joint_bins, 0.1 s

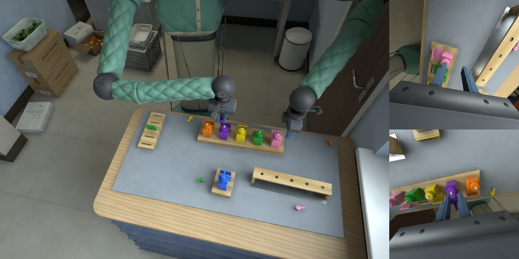R joints 62 14 -78 104 -116 100 95, 636 156 196, 0 0 -100, -18 -98 0, 18. L joints 97 65 -118 108 86 -69 -55, 702 437 193, 0 0 -100, 99 -14 0, 36. Torso joints 887. Base. Camera 1351 107 1159, -56 -6 -82, -3 100 -5

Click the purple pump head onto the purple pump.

125 127 126 126 125 126 130 20 124 121 131 114 132 129 124 86 128 128 128 128
